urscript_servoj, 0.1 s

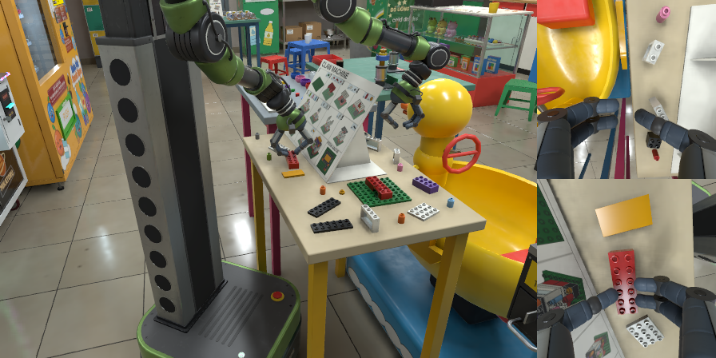R joints -87 14 51 -44 -51 -99, 164 242 27, 0 0 -100, -87 -50 0, 19, tips 0 -19 129, 12 17 131, -12 17 131. L joints 31 28 42 0 -109 0, 463 447 84, 0 0 -100, -86 -50 0, 18, tips 0 18 130, 12 -17 130, -12 -17 131. Torso joints 778. Base. Camera 605 -820 542, -39 80 -46, 90 43 -3
servoj([-1.5197, 0.2517, 0.8949, -0.7700, -0.8827, -1.7218]) # right
rq_move(217) # right
set_thumb([0.000, -0.019, 0.129]) # right
set_index([0.012, 0.017, 0.131]) # right
set_middle([-0.012, 0.017, 0.131]) # right
servoj([0.5326, 0.4806, 0.7268, -0.0025, -1.9050, -0.0071]) # left
rq_move(218) # left
set_thumb([0.000, 0.018, 0.130]) # left
set_index([0.012, -0.017, 0.130]) # left
set_middle([-0.012, -0.017, 0.131]) # left
set_torso([0.778])
set_base([0.000, 0.000, 0.0000])

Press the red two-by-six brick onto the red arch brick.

servoj([-1.5193, 0.2611, 0.8634, -0.7833, -0.8659, -1.7024]) # right
rq_move(216) # right
set_index([0.012, 0.018, 0.131]) # right
set_middle([-0.012, 0.018, 0.131]) # right
rq_move(217) # left
set_base([0.000, 0.000, -0.0001])
